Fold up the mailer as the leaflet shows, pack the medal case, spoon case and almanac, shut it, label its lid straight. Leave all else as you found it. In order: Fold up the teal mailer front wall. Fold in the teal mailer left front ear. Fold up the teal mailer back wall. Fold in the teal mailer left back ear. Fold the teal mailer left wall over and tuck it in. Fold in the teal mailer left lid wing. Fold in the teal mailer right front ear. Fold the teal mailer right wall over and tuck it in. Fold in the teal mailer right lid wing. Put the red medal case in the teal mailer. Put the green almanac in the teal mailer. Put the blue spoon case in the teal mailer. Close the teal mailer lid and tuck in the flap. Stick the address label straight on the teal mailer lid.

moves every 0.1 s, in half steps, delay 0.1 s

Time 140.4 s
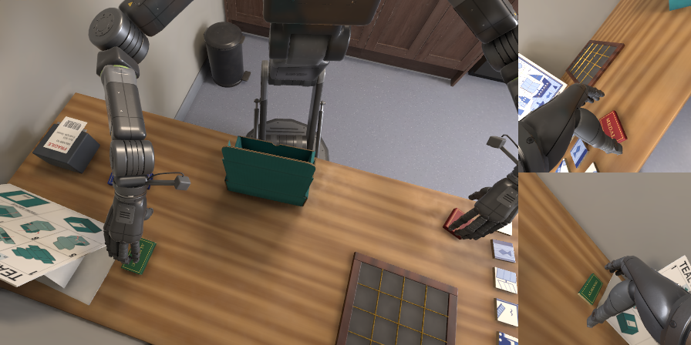C566 R432666281483598498485495401096t515488623i521605624m504606625r487607622l472604602e422613381 L642677299500600500565500576096t515512623i521394624m503394625r487393622l473398604e661622392

hold
hold
hold
hold
hold
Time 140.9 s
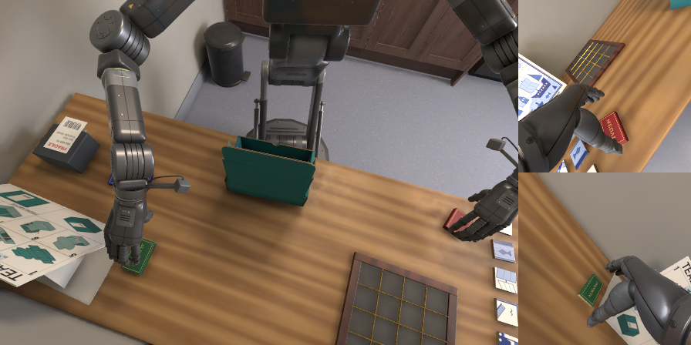C566 R432667279483598499485496401096t515488623i521605624m504606625r487607622l472604602e423613381 L641678297500600500565500576096t515512623i521394624m503394625r487393622l473398604e660623391

hold
hold
R488510490503506501500 L508496499
R475522479503512503500 L516494498
R463534469506516504500 L524492496
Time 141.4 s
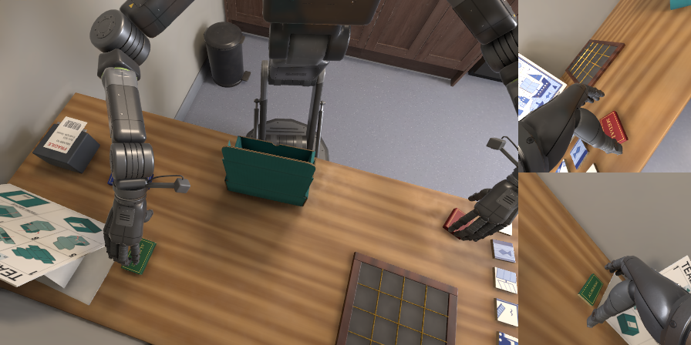C566 R431668279482598499484496401096t515488623i521605624m504606625r487607622l472604602e424613380 L642678298500600500565500576096t515512623i521394624m503394625r487393622l473398603e660623391

R457538465507518506500 L525492497
R464532471505516507500 L520494497
R477518483502510506500 L515494499
R490506495
L503496503
